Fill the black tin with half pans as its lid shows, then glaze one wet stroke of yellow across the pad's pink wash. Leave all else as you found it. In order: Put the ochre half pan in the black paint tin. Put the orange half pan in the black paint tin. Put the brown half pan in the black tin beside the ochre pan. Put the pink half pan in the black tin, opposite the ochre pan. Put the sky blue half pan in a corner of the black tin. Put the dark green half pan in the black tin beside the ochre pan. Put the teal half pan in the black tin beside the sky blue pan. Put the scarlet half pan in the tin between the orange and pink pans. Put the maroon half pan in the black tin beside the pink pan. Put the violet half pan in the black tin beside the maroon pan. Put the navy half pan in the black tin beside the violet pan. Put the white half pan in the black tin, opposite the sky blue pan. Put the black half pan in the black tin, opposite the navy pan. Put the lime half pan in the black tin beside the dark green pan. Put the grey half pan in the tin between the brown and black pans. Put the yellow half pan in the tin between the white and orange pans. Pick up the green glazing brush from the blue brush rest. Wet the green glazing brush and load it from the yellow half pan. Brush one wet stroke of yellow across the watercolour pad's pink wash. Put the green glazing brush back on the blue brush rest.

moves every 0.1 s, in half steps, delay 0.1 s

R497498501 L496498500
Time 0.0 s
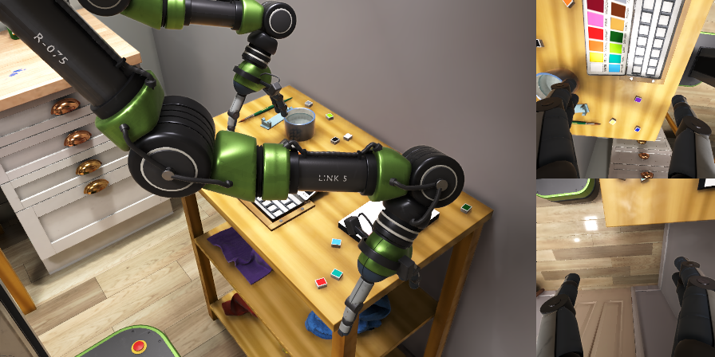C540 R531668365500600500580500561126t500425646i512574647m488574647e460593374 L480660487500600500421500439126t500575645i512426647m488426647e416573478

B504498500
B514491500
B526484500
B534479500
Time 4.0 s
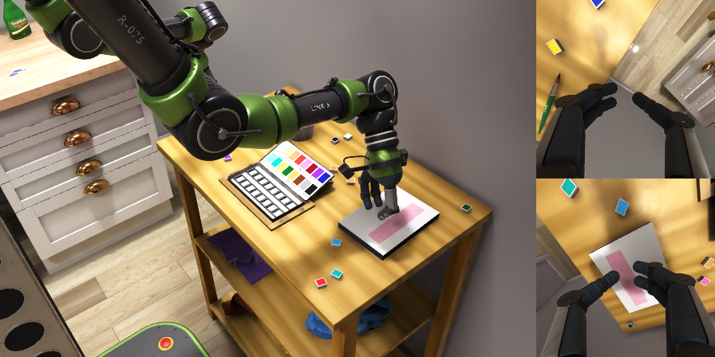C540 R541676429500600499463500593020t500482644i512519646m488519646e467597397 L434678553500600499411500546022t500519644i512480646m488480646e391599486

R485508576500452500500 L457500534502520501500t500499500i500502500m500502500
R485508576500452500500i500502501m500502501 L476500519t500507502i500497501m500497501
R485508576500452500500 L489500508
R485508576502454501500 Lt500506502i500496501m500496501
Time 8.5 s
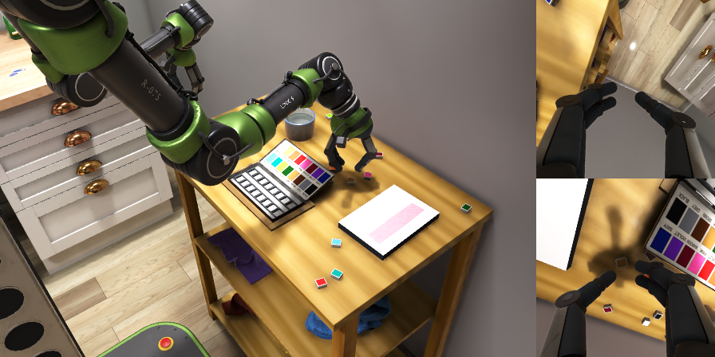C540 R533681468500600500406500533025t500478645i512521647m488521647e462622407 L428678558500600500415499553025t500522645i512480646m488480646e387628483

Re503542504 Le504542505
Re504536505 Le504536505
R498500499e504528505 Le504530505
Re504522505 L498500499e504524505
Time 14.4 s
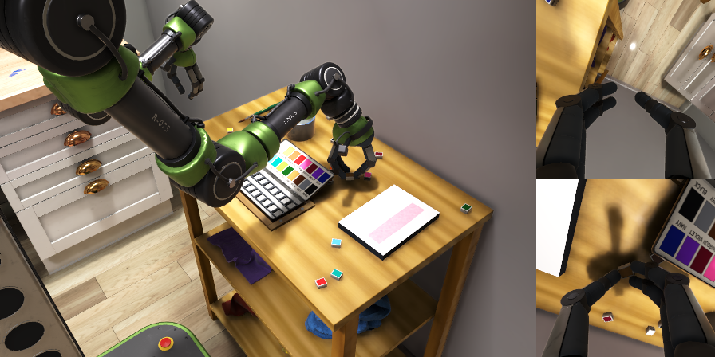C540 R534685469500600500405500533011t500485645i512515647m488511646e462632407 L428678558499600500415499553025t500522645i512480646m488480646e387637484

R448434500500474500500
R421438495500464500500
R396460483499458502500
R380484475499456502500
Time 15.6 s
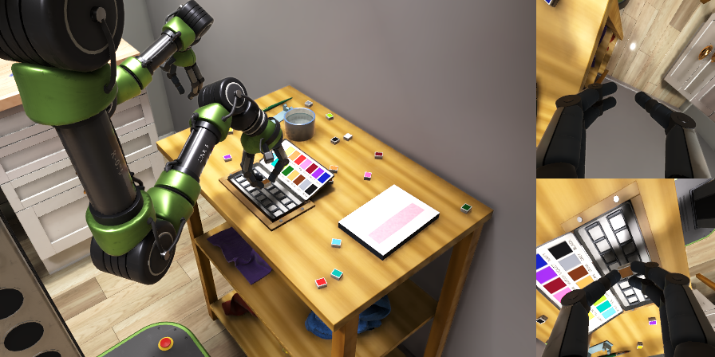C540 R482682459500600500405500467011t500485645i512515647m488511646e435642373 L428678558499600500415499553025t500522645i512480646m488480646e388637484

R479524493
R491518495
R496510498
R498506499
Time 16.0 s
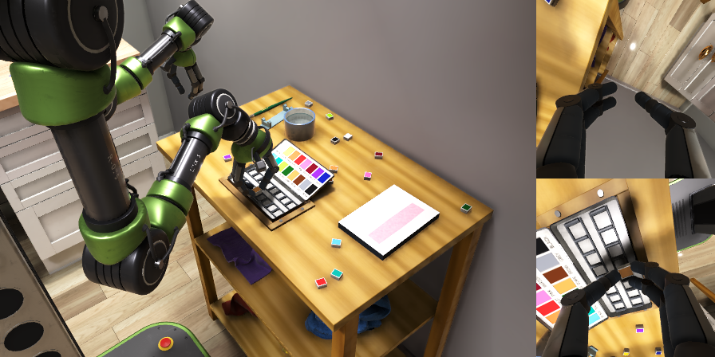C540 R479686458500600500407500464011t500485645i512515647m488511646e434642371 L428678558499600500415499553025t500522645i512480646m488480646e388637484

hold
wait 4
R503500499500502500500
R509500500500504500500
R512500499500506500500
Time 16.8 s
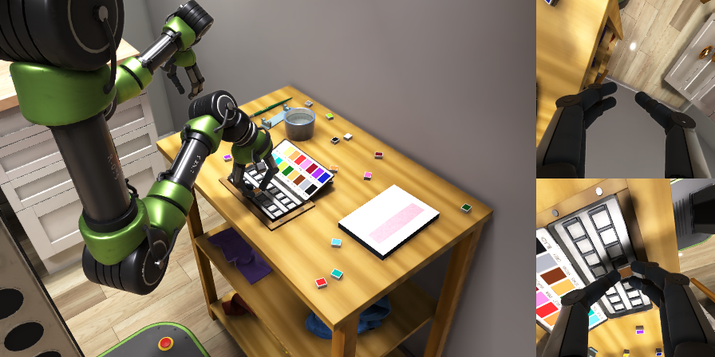C540 R479686458500600500406500465011t500485645i512515647m488511646e435642371 L428678558499600500415499553025t500522645i512480646m488480646e388637484

R513500500500508500500
R510504498
R505506498500504500500
R501508498
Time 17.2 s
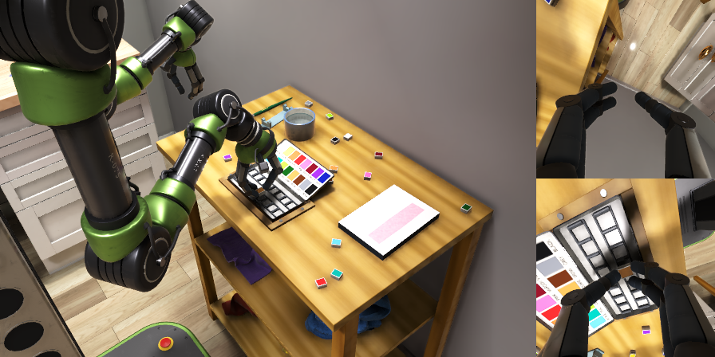C540 R481687458500600500405500468011t500485645i512515647m488511646e435642372 L428678558499600500415499553025t500522645i512480646m488480646e388637484

R501508498
hold
R499504497t500502499i500496499
Rt500501500i500499500
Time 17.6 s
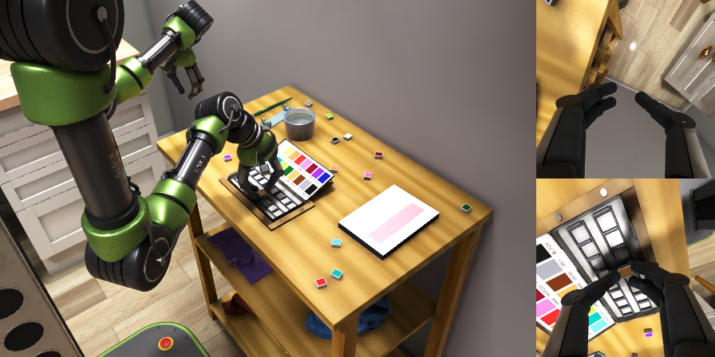C540 R482688458500600500405500469011t500485645i512515647m488511646e435642372 L428678558499600500415499553025t500522645i512480646m488480646e388637484

R498502499t500499500i500501500m500501500
Rt500498500i500502500m500503500
Rt500496500i500503500m500504500
R499500497t500496500i500503500m500504500
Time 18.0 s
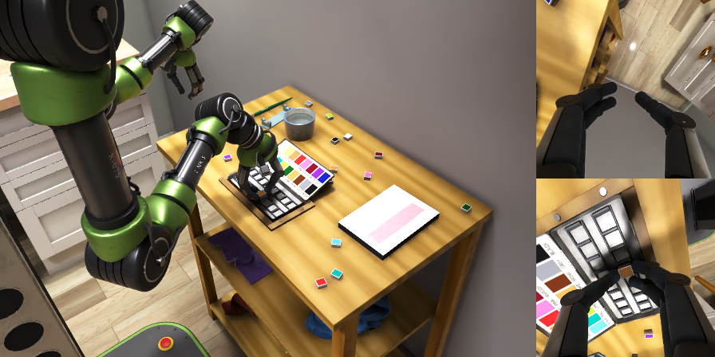C540 R482689458500600500405500469014t500483645i512517647m488512646e435642372 L428678558499600500415499553025t500522645i512480646m488480646e388637484

Rt500498500m500505500
Rt500499500m500505500
Ri500502500
hold
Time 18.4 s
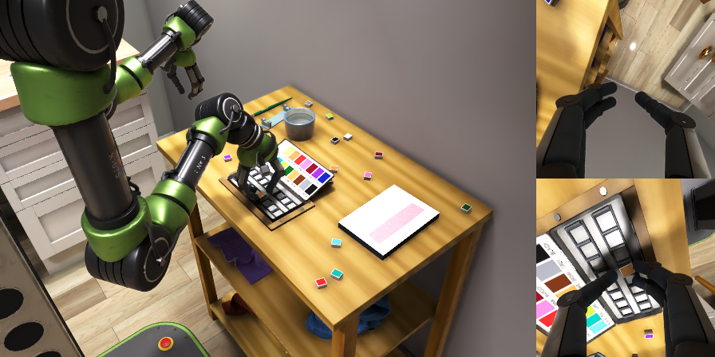C540 R482689458500600500405500469020t500480645i512518647m488517646e435642372 L428678558499600500415499553025t500522645i512480646m488480646e388637484

hold
R498492499i500502500
R498482499t500499500i500504500m500501500
R498470499m500501501
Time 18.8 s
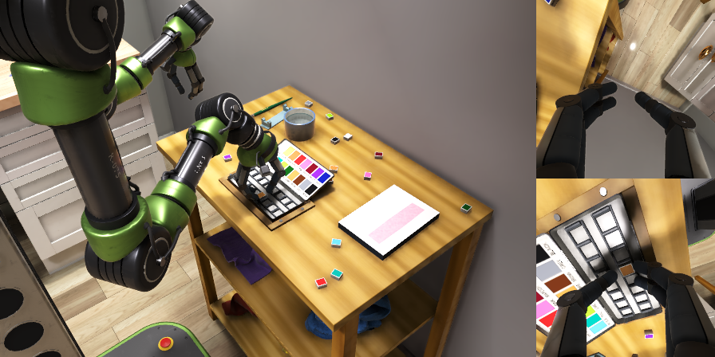C540 R482688458500600500405500469022t500480645i512519646m488519646e435642372 L428678558499600500415499553025t500522645i512480646m488480646e388637484

R503462499500502500500t500499500i500501500m500501501
R519464508500510500500t500499500
R540468519500522500500i500499500
R560470532500534500500
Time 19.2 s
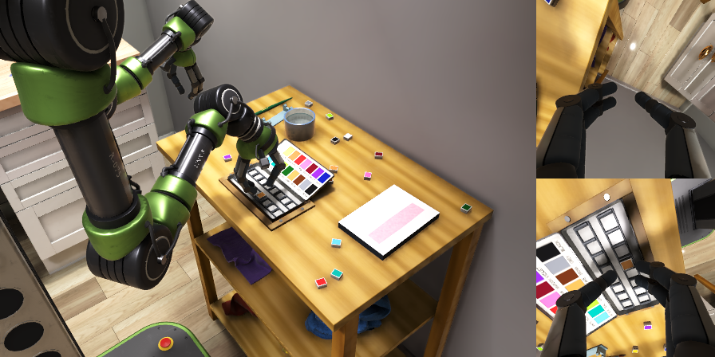C540 R483682459500600500404500472025t500479645i512521647m488520647e436642376 L428678558499600500415499553025t500522645i512480646m488480646e388637484

R575470538500542500500
R580470542500546500500
R582470541500546500500
R580470540498546499500
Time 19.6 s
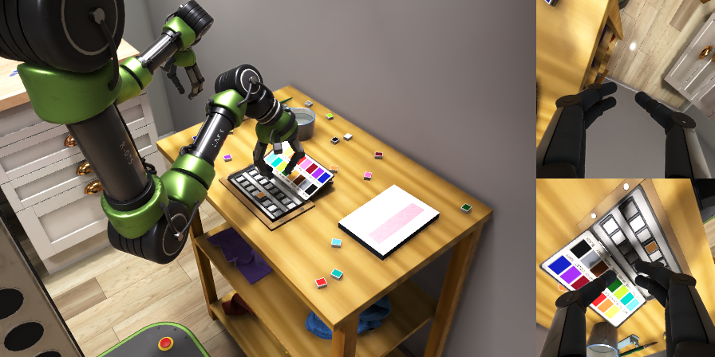C540 R496677466499600500400499497025t500478645i512521647m488520647e444640391 L428678558499600500415499553025t500522645i512480646m488480646e388637484

R580472540499546497500
R579476539501546498500
R579482539501546498500
R578496537500546500500
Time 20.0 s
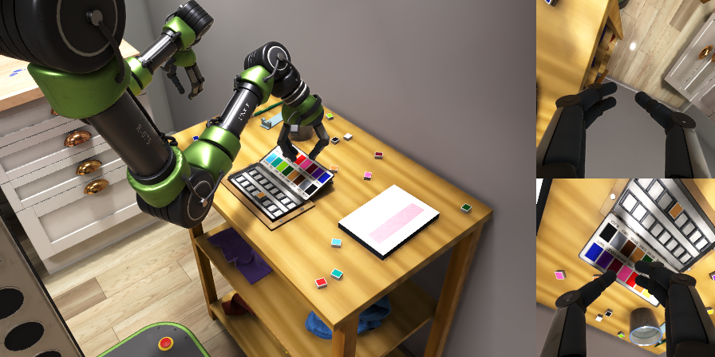C540 R510673474500600500403500524025t500478645i512521647m488520647e453635406 L428678558499600500415499553025t500522645i512480646m488480646e387637484

R574512535500546500500
R560538527500538500500
R542558520501528498500
R522564509501516498500
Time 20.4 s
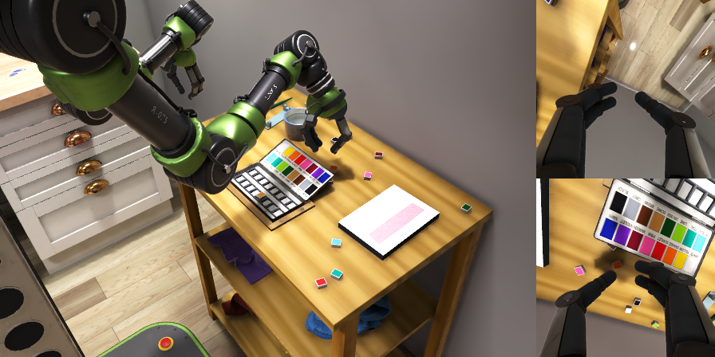C540 R523677480499600500412499548025t500478645i512521647m488520647e462628416 L428678558499600500415499553025t500522645i512480646m488480646e387637484

R509556500
R503538499
R499522497
R498512499
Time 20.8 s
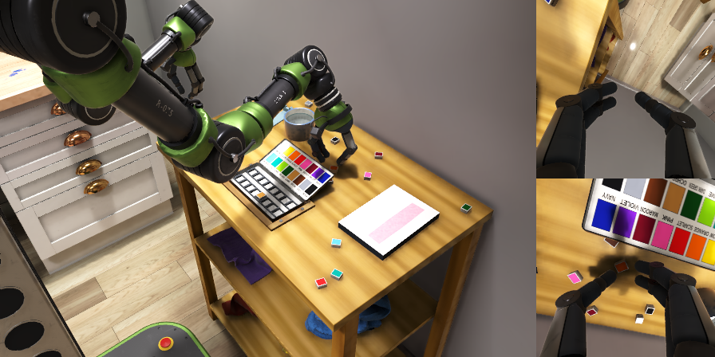C540 R525686481500600500415500553025t500478645i512521647m488520647e463627417 L428678558499600500415499553025t500522645i512480646m488480646e387637484

hold
hold
R499500497
hold
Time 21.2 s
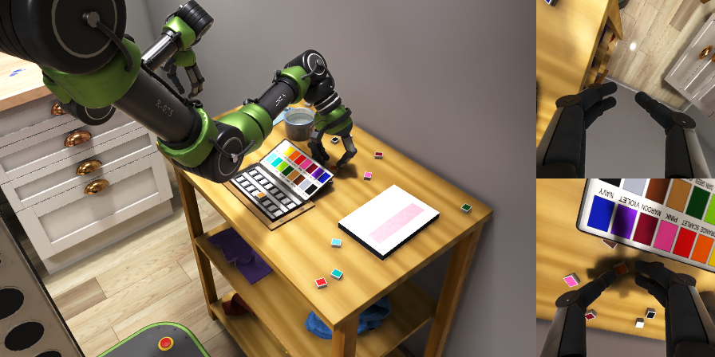C540 R525687481500600500415500553025t500478645i512521647m488520647e463627417 L428678558499600500415499553025t500522645i512480646m488480646e387637484

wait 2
R505500496
R509502496
R511508497
R505512498
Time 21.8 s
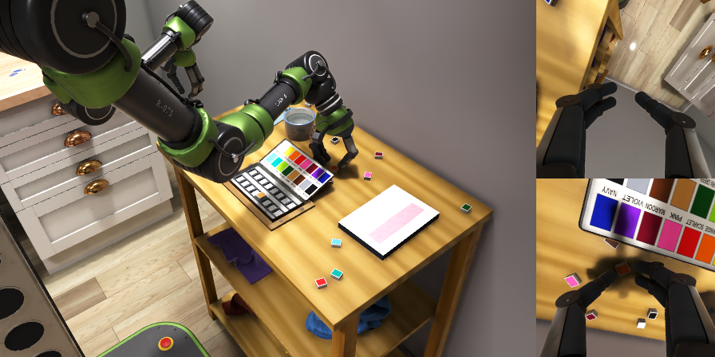C540 R526688480500600500415500553025t500478645i512521647m488520647e463627417 L428678558499600500415499553025t500522645i512480646m488480646e387637484

R502514496
R499512497t500504500i500496500m500495500
R499510497t500505500i500495500
Ri500495500m500494500
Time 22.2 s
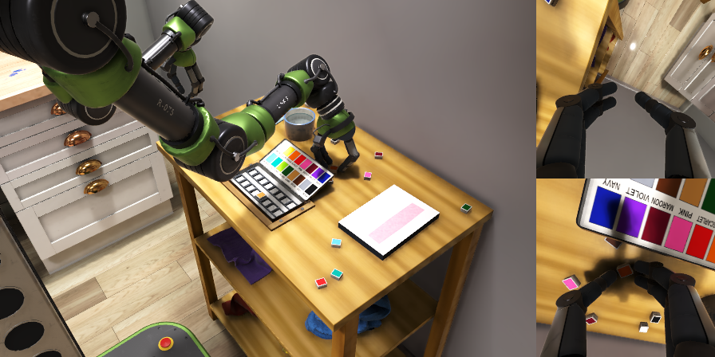C540 R526691480500600500415500553019t500481645i512518647m488517647e464626417 L428678558499600500415499553025t500522645i512480646m488480646e387637484

Rt500505500i500495500
R499502497t500502499i500498499m500497499
Rt500504499i500497499m500496499
hold
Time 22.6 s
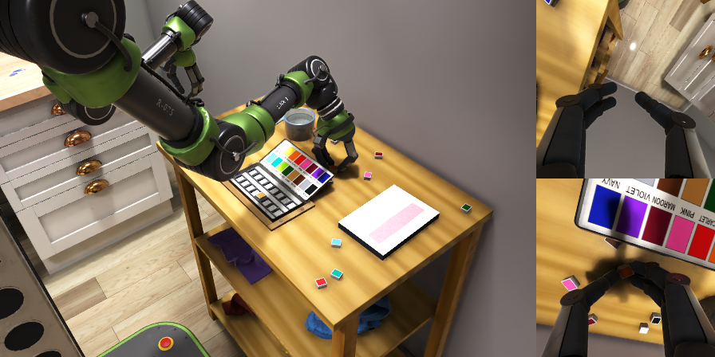C540 R526691480500600500415500553013t500484645i512516646m488513646e464626417 L428678558499600500415499553025t500522645i512480646m488480646e387637484

Rt500504499i500496499
R498500499
R498494499
R498484499
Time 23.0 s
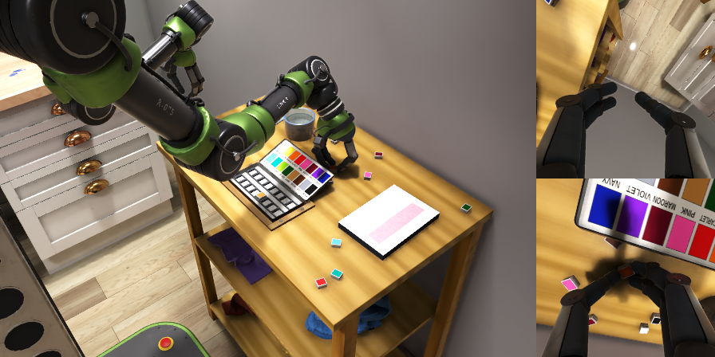C540 R526691480500600500415500553011t500485645i512516646m488511646e464626417 L428678558499600500415499553025t500522645i512480646m488480646e387637484

R496472498500498500500
R492460498500496500500
R485448499500488500500
R475440500500478500500
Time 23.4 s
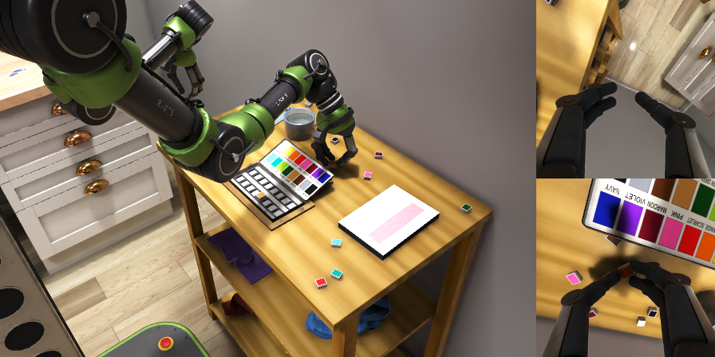C540 R525685481500600500414500550011t500485645i512516647m488511646e463627417 L428678558499600500415499553025t500522645i512480646m488480646e387637484

R457440500500468500500
R439448495500460500500
R425468487500456500500
R418486484500454500500
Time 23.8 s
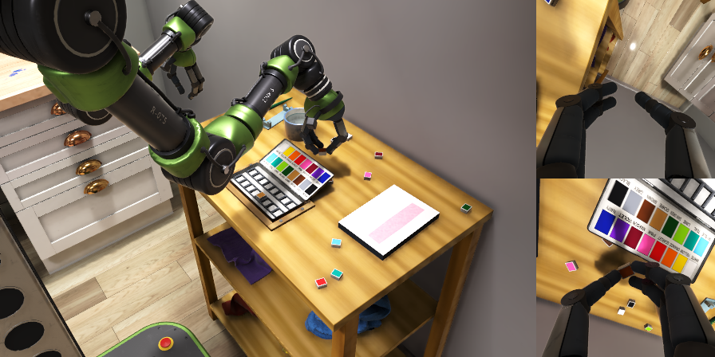C540 R516676480500600500405500530011t500485645i512516647m488511646e457632411 L428678558499600500415499553025t500522645i512480646m488480646e387637484

R414504479500454500500
R412516478500454500500
R410524477499454502500
R410528477500454500500
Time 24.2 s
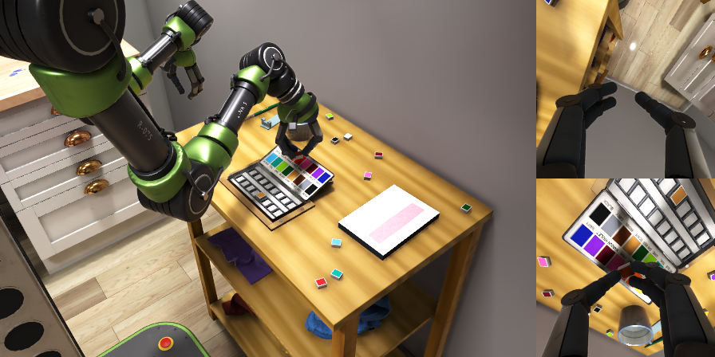C540 R501678477500600500400500503011t500485645i512516647m488511646e447637400 L428678558499600500415499553025t500522645i512480646m488480646e387637484

R410530477500454500500
R413530476500456500500
R427526479499464502500
R447522485501474503500
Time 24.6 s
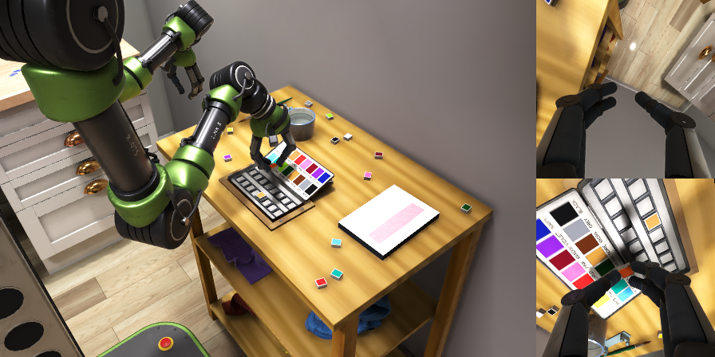C540 R486683473500600499403500476011t500485645i512516647m488511646e441640389 L428678558499600500415499553025t500522645i512480646m488480646e387637484

R471518491502484501500
R487514495
R496510498
R498506499
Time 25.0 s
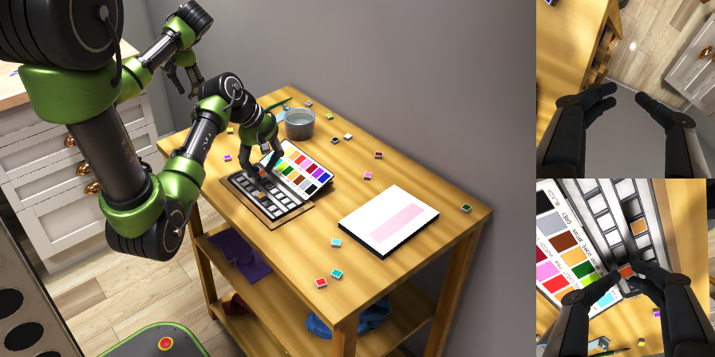C540 R482686473500600500405500469011t500485645i512516647m488511646e439641386 L428678558499600500415499553025t500522645i512480646m488480646e388637484

hold
hold
R499500497
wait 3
R502500496500506500500
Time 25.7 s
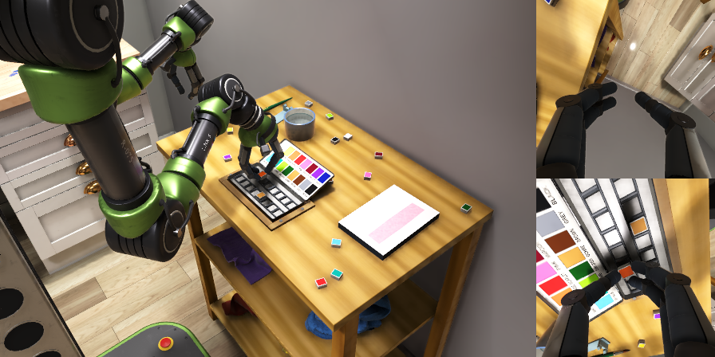C540 R482686473500600500405500470011t500485645i512516647m488511646e439641385 L428678558499600500415499553025t500522645i512480646m488480646e387637484

R504500497500512500500
R504504497500512500500
R502506496500508500500
R501508498500504500500
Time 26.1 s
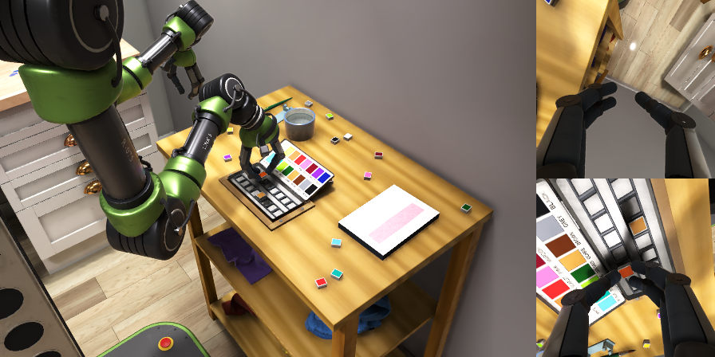C540 R483687473500600500403500475011t500485645i512516647m488511646e439641386 L428678558499600500415499553025t500522645i512480646m488480646e387637484

R499506497
R499506497
R499504497t500502500
Rt500501500i500499500
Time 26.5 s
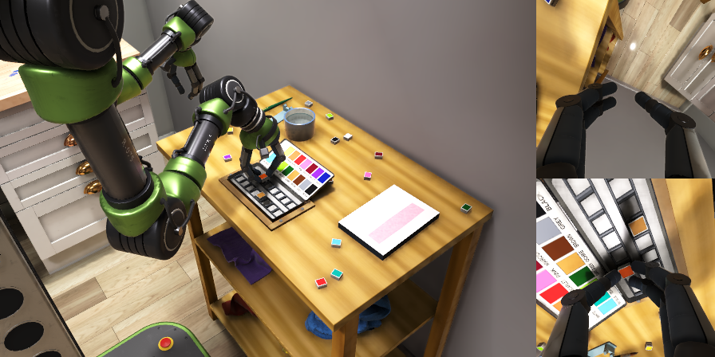C540 R483688473500600500403500476011t500485645i512516647m488511646e439641386 L428678558499600500415499553025t500522645i512480646m488480646e387637484

R499502497t500499500i500501500m500501500
Rt500498500i500502500m500503500
Rt500496500i500503500m500504500
Rt500496500i500503500m500504500
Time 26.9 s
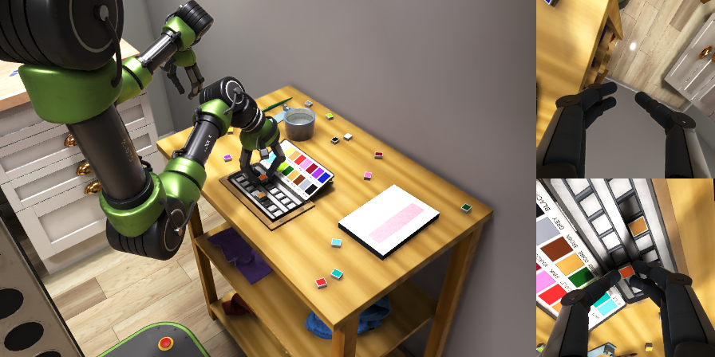C540 R483688472500600500403500476014t500484645i512518647m488513646e439641386 L428678558499600500415499553025t500522645i512480646m488480646e387637484

Rt500496500
Rt500496500i500500499
R501498498t500495501i500499500
R501492498
R501484498t500494501i500501500m500501500
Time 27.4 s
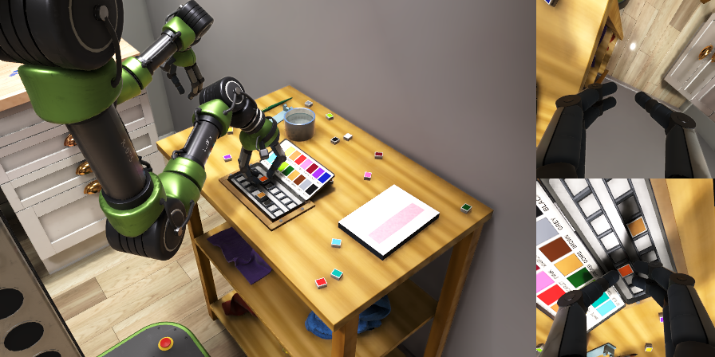C540 R483688472500600500403500476018t500482644i512519647m488516646e439641386 L428678558499600500415499553025t500522645i512480646m488480646e388637484

R504476500500504500500t500494501
R513470500498510499500
R531468501496522500500t500501500m500503500
R547470500492534498500t500502500m500504500
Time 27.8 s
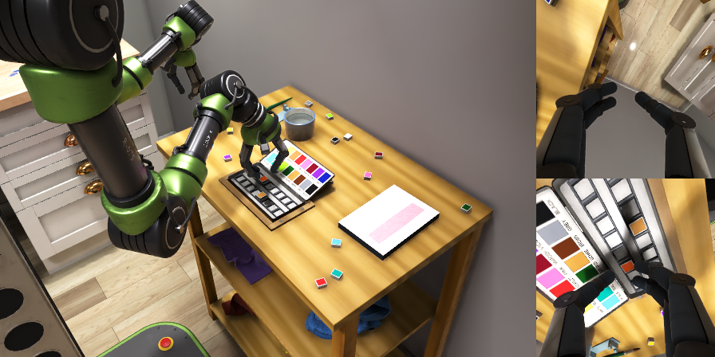C540 R484685473500600499402500480025t500476645i512520646m488516646e440641387 L428678558499600500415499553025t500522645i512480646m488480646e388637484

R558474501492544498500
R564476502490546497500
R565478501491546500500
R565480501491546500500
